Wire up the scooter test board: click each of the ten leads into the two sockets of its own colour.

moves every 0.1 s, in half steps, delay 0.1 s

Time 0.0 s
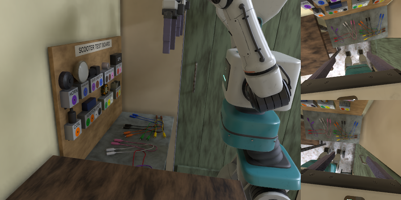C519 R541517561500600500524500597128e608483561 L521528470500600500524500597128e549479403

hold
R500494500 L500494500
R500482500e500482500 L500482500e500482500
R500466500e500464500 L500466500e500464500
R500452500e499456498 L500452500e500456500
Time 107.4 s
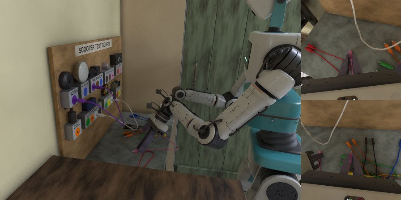C519 R497638520435575490509521597012e615599537 L493645479447583483470500595012e558592422

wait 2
R500480500503500501500 L500480500
R506462499 L504458498
R527458496504502500500 L516440497504504500500
R546458498506502499500 L530430498506506499500e496502478
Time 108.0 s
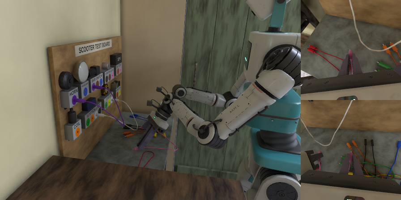C519 R498632520434575491509519598012e616600538 L493639479447583484470499595012e557592420

R547444515510502497500 L537422515507508501500e493496495
R540430536511502499500 L535416539507510505500e492492515
R526418548511502504500 L525412555509512509500
R514410551513502509500 L516410559512512514500
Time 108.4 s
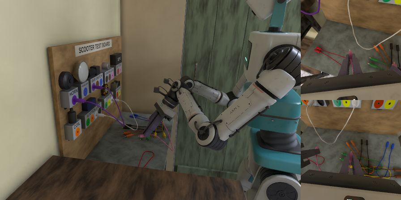C519 R508619525434575498511512599012e619599543 L501621484444582493477492597012e556591421

R508408552515502513500 L510410560515512522500
R508408552516504514500 L509408563515514526500
R508408552516504514500 L509408563514516524500e486480525
R508408552515504513500 L510408562513516522500e482474527
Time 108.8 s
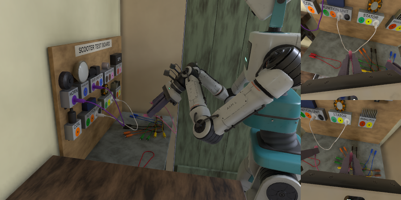C519 R510599536427568507512502599012e618596550 L503601498431572508490479597012e554587427

R507408550514504506500 L510410562512516514500e484470535
R507408550513504503500 L510410562510516506500e486466545
R505410551511506499500 L510412560509516500500e486460549
R498414550512506496500 L504416558508516498500e486454549
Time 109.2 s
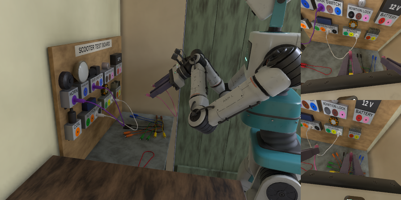C519 R512578547424563516515493599012e610589557 L505581512427564522503471596012e550579437

R473426549512504496500 L482424558508514498500e483452542
R444444545511504495500 L454438556507514496500
R420472533509504491500 L426466543507514492500
R409494523508504489500 L407490528507514488500
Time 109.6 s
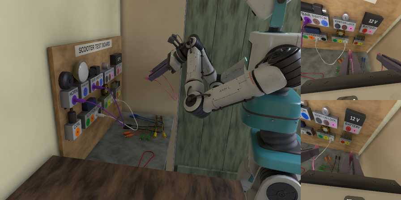C519 R504564557428565524518484597012e595576559 L499565524432565533513466593012e546569444

R403506517507502483500 L400506518507512483500
R403512517505502479500 L401510516505510482500
R411512515504502485500 L407510515505506487500
R421510512503500492500 L415510513503504492500
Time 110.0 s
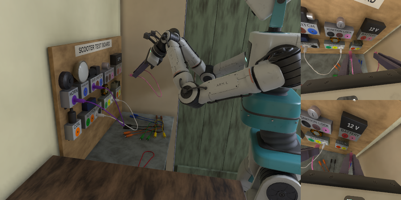C519 R483565562438573529517477596012e580562554 L478566529444572541516461591012e541559445

R439508508 L433508509
R456506506 L453506505
R477506503 L477504503
hold
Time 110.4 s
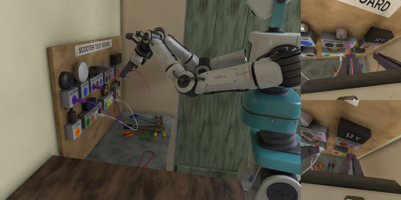C519 R471566564440575529517476596012e575556551 L466568531446573542516460590012e539553447

hold
hold
hold
hold
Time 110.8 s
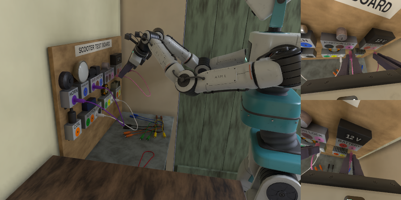C519 R471567563440574529517476596012e575556551 L465568531446573542516459590012e539553447

hold
hold
R490500503 L497502499
R480502505 L495502498
R480502505 L490500498
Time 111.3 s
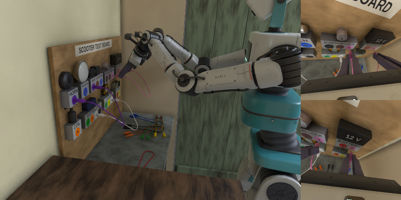C519 R470567564440574529517476596012e574555550 L465568531446573542516460590012e539553446

R484500503 L487500500
R486498503 L486500503
R487500502 L488500504
R481502503 L484500504
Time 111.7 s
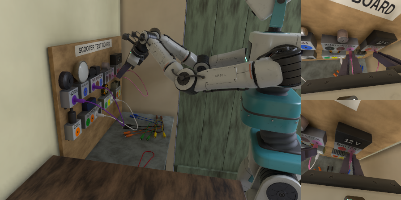C519 R467567564440574529517476596012e573552549 L463568531446573542516460590012e538551447

R478504504 L478500504
R471504505 L473502504
R470504506 L469502504
R470504506 L470502506
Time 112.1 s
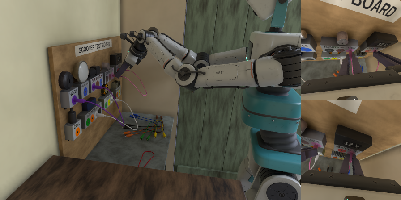C519 R465566565441576529517476596012e571548547 L461568531447574542516460590012e538546448

hold
hold
R485504505 L486502503
R498504501 L496502502
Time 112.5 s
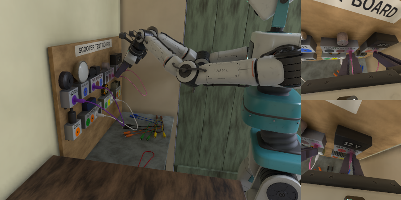C519 R465566565442576529517476596012e571549547 L461568531448575542515460590012e538547448

R500504500 L498502501
R500504500501500502514 L497502499501500502514
hold
L496502500
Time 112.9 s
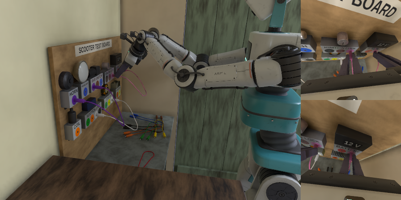C519 R465567565440574530517475595012e572552548 L461568531447573542516459590012e538549448

R498502501 L496502500501498502500
hold
hold
R504498498 L504498500
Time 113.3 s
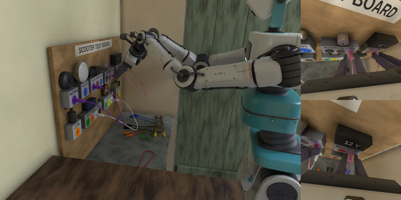C519 R465567565440574530517475595026e572552548 L460568531446573542516459590026e538549448

R519494497 L521494497e497512490
R538490495498500501500 L541490493
R562484490497500504500 L564486489501500502500
R580482485495500507500 L582482486500500504500
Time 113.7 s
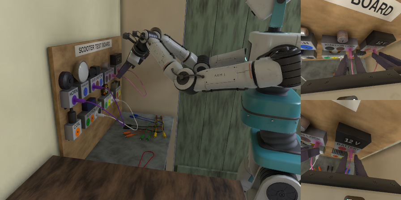C519 R471565564439574529517476596026e576557551 L467566530446572543516459590026e539555445

R586486484485500514500 L596486482499502512500
R589492485478498522500 L600490482499502516503
R590496484473498522500 L602498481495502516500
R590500483469498520500 L601506479492502515500
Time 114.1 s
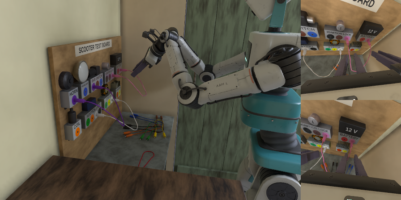C519 R490562560429568520518490598026e590573557 L487563526439567543520461590026e543568441

R590508478467498510500 L592528470488502512500e518540482
R586516471464498500500 L576552460486502507500e514542471
R568532457467498496500 L546574453483502506500e514546455
R545544447471498496500 L517590449483502506500e513548440
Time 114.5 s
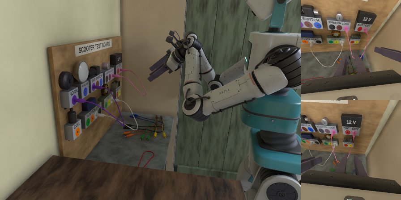C519 R509564555425566502517516597026e601585556 L506571519434565539525470592029e547578435

R523542453483498497500 L502598445482502504500
R507532465 L498598445481502498500
R500518482499500498500 L498594450482502486500
L498586454480502474500
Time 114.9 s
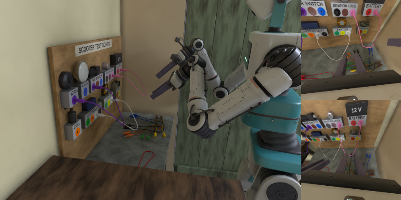C519 R513573546426567495516525595026e606590551 L507592507434569531527483595029e550586422

L498578459480502469500
L499572462481502467500e495498489
R500500500 L499574458481502467500
L498576454482502469500
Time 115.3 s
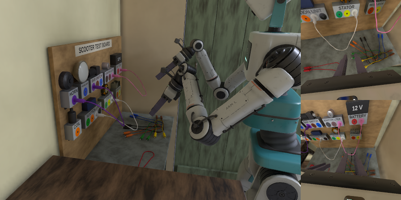C519 R513573546426567495516526595026e606590551 L506609498453586521526491596029e550587418

L498586452482504473500
L498592450484504481500
L498590452488504490500
L499578458494502496500
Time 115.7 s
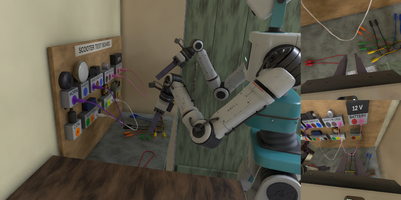C519 R513573546426567495516526595026e606590551 L506629487469595510527498596029e552590412

L499560467
L497542477
L499522489500500500500
hold
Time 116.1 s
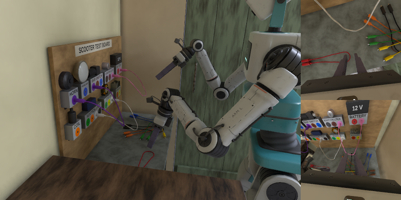C519 R513573545426567495516525595026e606590551 L506641481470595509528500596029e555592407

L500498500
hold
hold
hold
L495508498
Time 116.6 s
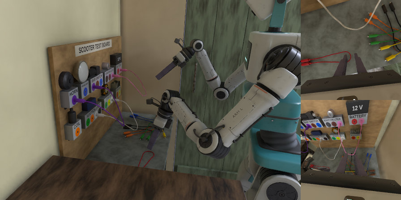C519 R513573546426567495516525595026e606590551 L506641481470595509528500596029e555592407

L490516498
L493520499
L496522500
L498518501
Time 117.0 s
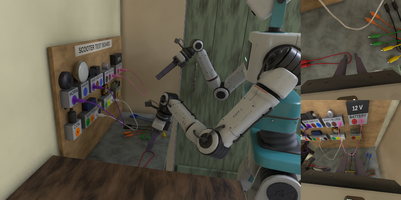C519 R513573546426567495516525595026e606590551 L504645480470595509528500596029e555592407

L500512500
L500508500
hold
hold
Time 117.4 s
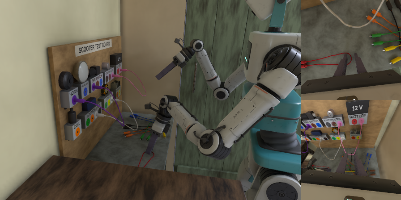C519 R513573546426567495516525595026e606590551 L504647480470595509528500596029e556593407

L500500500500500500471
hold
hold
hold
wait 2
